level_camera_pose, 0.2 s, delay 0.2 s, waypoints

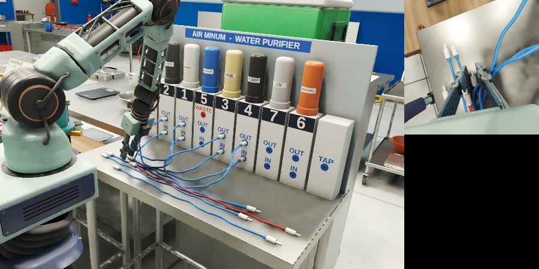R -251 538 1176, -31 91 28, 66 -1 75, 23. Base. Camera 563, 2 36 93, 100 -5 0
R437634544469591528566499575023 B500500500

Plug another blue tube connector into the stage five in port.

R443634539469591527565499576023
